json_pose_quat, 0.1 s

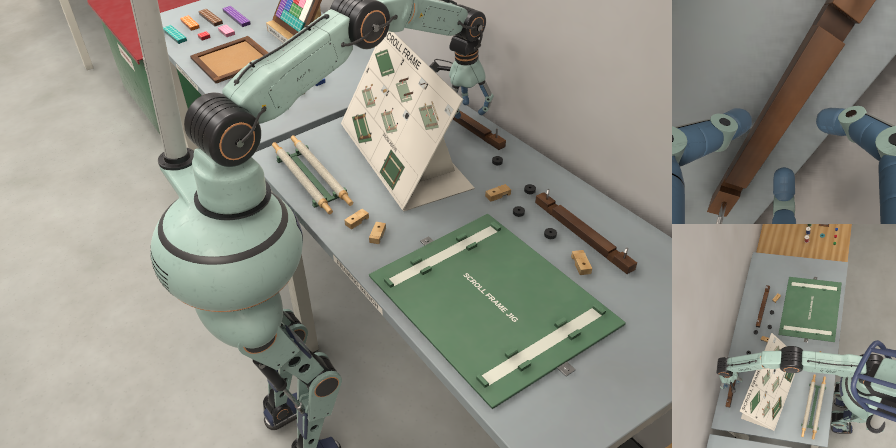R 691 79 52, 8 0 -100, 100 2 8, 55, tips 0 -35 146, 31 18 147, -31 18 147. Base. Camera -331 -1119 1047, 33 67 -66, 85 -51 -10
{"arm": {"position": [0.691, 0.079, 0.052], "rotation": [0.027, 0.701, 0.712, 0.027], "gripper": 0.055, "thumb": [0.000, -0.035, 0.146], "index": [0.031, 0.018, 0.147], "middle": [-0.031, 0.018, 0.147]}, "base": [0.000, 0.000, 0.000]}

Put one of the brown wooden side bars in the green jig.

{"arm": {"position": [0.692, 0.076, 0.042], "gripper": 0.047, "thumb": [0.000, -0.031, 0.146], "index": [0.028, 0.016, 0.147], "middle": [-0.028, 0.016, 0.147]}}
